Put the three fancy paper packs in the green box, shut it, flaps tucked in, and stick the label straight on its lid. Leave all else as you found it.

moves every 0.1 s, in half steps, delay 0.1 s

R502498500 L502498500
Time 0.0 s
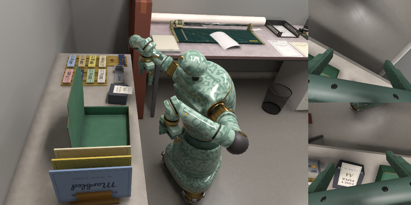C540 R508712559500600501547501412110e488683622 L538719444500600500548500412110e604683419

R502496500 L502496500
R502490502e506488503 L502488502e503486504
R504480503e511476508 L502478502e507472507
R504470503e515466508 L504468503500500502500e509462509
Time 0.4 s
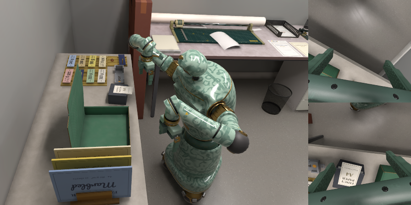C540 R508710559500600501548501412110e489680623 L538716444500600500548500412110e604680420

R504464503500500502500e515460508 L504464503e511458511
R502456500e519454507 L502458500e508450513
R502448500e521448507 L502448500e508446515
R502448500e521448507 L504446503e508446515
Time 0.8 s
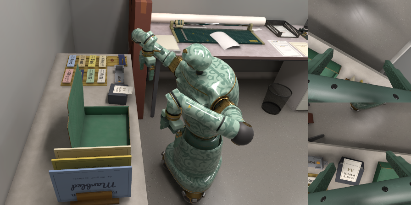C540 R508702559499600501547501412110e492673624 L539708444499600500548500412110e606673422

R502454500e517454506 L502454502e506452513
R502456500e517454506 L500456500e506454513
R500458500e517456506 L500460500e505456511
R502458502e515458506 L502460500e507456511
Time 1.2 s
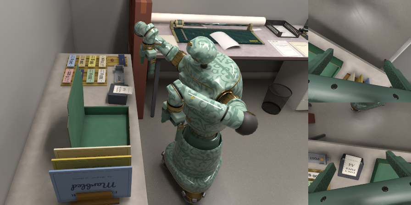C540 R509692559499600501547501412110e496662625 L539698444499600500548500412110e607662425

R502460502e515458506 L502460502e507456511
R502462500e515458506 L502460502e505458511
R500462500e513458506 L500462500e505460511
R500462500e513458506 L500462500e505458511
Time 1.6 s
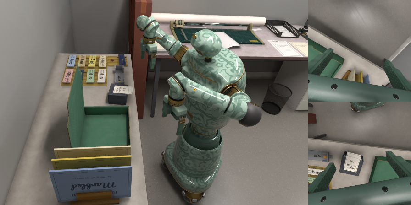C540 R509683559499600501547501412110e499653626 L539690444499600500548500412110e608652428

R502458500e514456504 L500458500e505456511
R502458500e516454504 L500456500e505456511
R500460500e513456506 L502460500e505458511
R500458500e514456504 L502460500e505458511
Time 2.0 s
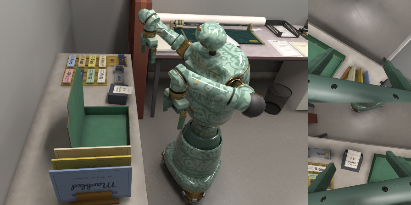C540 R509675559499600501548501412110e503643627 L539681444499600500548500412110e609643430

R500458500e514456504 L500458500e503456510
R502458500e514456504 L500458502e503456510
R500460500e514456504 L500460500e503458510
R500462500e512460504 L500462500e503462508
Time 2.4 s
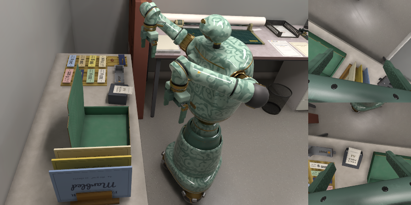C540 R509666559499600501548501412110e505633627 L539672444499600500548500412110e609634433

R500462500e512460504 L500462500e503462508
R500462500e512458504 L500462500e503460508
R502462500e510458503 L500462500e501460508
R500458500e512454504 L500458500e501456510
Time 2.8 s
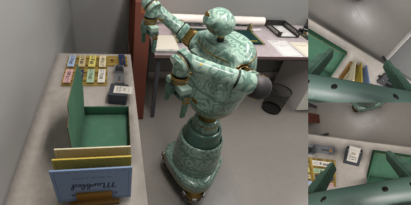C540 R508658559499600501548501412110e508624628 L539664444499600500548500412110e610625435

R500458500e512454502 L500458500e501456510
R500458500e510456501 L500460502e501458508
R500458500e510454501 L500458500e501458508
R500460500e510454501 L500458500e501458508
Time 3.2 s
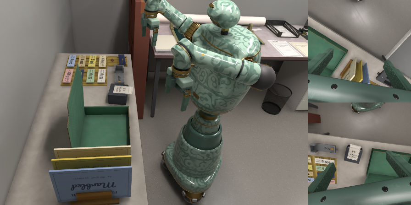C540 R508648559499600501548501412110e511612628 L539654444499600500548500412110e610613437

R500466500e508458503 L500466500e501462506
R500474500e506466503 L500474500e499468504
R500484500e504478503 L500484500e499480504
R500492500500500498500e502490500 L500494500
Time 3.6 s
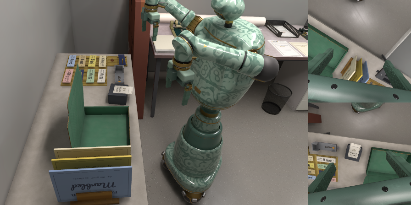C540 R508643559499600501548501412110e512606628 L539649444499600500548500412110e610608438

R498496500
hold
hold
hold
hold
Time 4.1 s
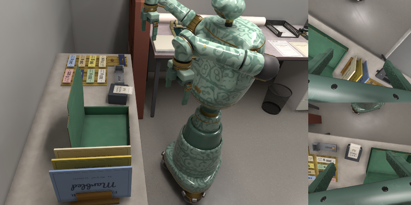C540 R508642559500600501548501412110e512604628 L538649444499600500548500412110e610607438

B502502498
R502498500 B505506494
B509510491
B512513488
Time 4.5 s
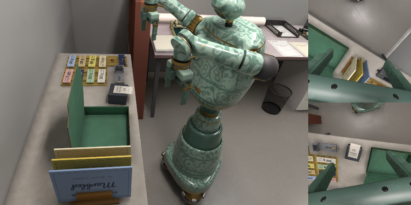C540 R507642558500600501547501412110e512604628 L537649443499600500547500412110e609607437

B514515486
B517518483
B520521480
B522523477
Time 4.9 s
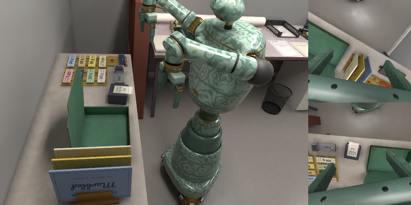C540 R505642554500600501543501410110e513604623 L529649438499600500543500410110e601607429

B523525476
B525527474
B527528473
B528529472
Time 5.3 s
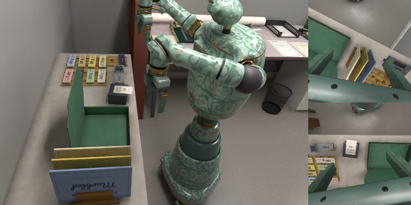C540 R500642548500600501536501407110e514604617 L516649430499600500536500407110e588606417

B528530472
B528530471
B528530472
B527529472
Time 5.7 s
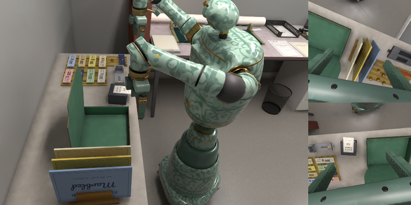C540 R495642541501600501528501404110e514604609 L500649422499600500528500404110e571606403

B526528473
B525526475
B524525476
B522523478
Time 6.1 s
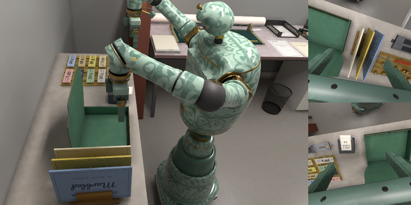C540 R488642534501600501519501402110e513604599 L483649415499600500520500402110e550606389

B519521480
B516518483
B514515486
B511512489
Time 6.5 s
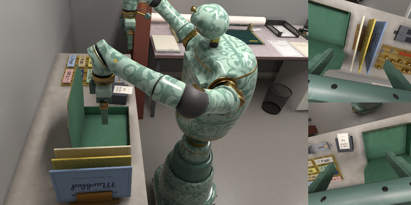C540 R484642530501600501514501401110e512604594 L473649412499600500515500401110e538606382

B508508492
B505505495
hold
hold
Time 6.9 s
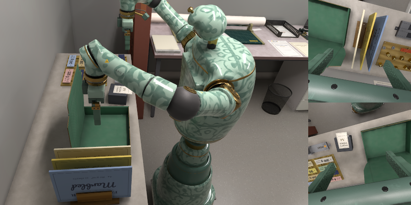C540 R482642529501600501512501401110e512604593 L469649411499600500513500401110e534606380

hold
hold
R501500496498500500500
R499502490496500499500
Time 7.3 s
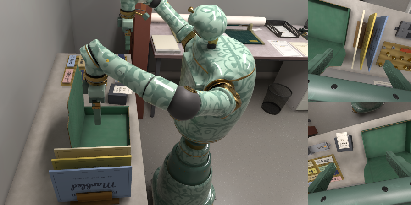C540 R483642529501600500512500401110e512605593 L469649412499600500513500401110e534606380

R500504484492500497500e498500498
R501506476488502496500e499498496
R500506468486502496500e495502495
R501506460482502496500e493504493
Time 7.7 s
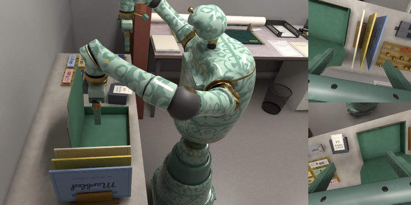C540 R483643525503600494511494401110e512605592 L469649412499600500513500401110e534606380

R502504452479504493500e493504493
R503504444473508490500e491506493
R505502434469510488500e491506493
R506498426466512485500e489508491
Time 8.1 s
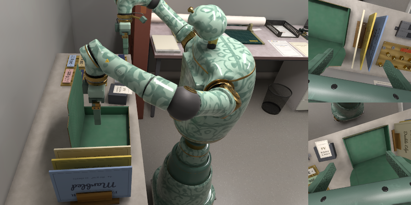C540 R483645514508597477506477403110e510605590 L469649412499600500513500401110e534606380

R504492420462516481500e487508488
R503484414458522478500e487510490
R502476407455526474500e487510490
R498466407454532468500e487510488
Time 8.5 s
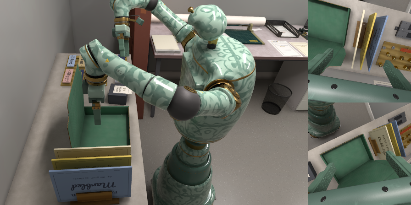C540 R484643496516585450488452413110e507607588 L469649412499600500513500401110e534606380

R488456406451538461500e485514488
R478446408449542457500e485516488
R465438415448546451500e485516488
R450436423449552445500e486514486
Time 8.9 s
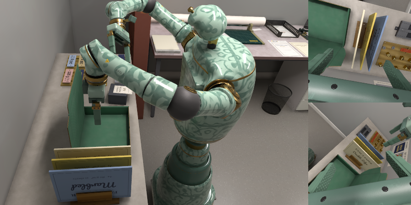C540 R479631474517552416444436448110e503610584 L469649412499600500513500401110e534607380

R432436435449556439500e486516486
R414442450450558435500e484520486
R395452468453562431500e485520488
R383462487453564429500e486518486
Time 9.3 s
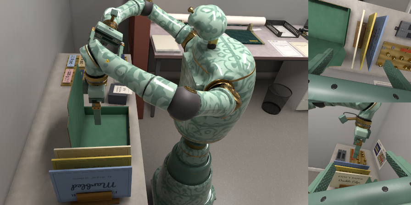C540 R464620463498520402410457493110e501612581 L469649412499600500513500401110e534606380

R378466506451566429500
R382464525453566431500
R391460544452566435500
R405458562453564439500e498502498
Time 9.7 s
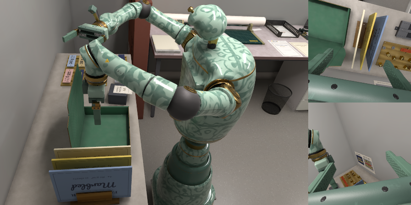C540 R439613465456500410411513544110e498615578 L469649412499600500513500401110e534606380

R422466573455560442500e498508502
R437484579461558440500e500504502
R453502581468554439500e502498502
R472520577474550440500e502494500
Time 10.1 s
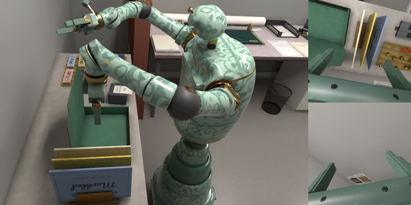C540 R423608480422504438453561564110e498615578 L469649412499600500513500401110e534607380

R489538571478546439500e500496498
R500556561482542437500e501496496
R507570551484538435500e499492490
R515578538486536436500e498490484
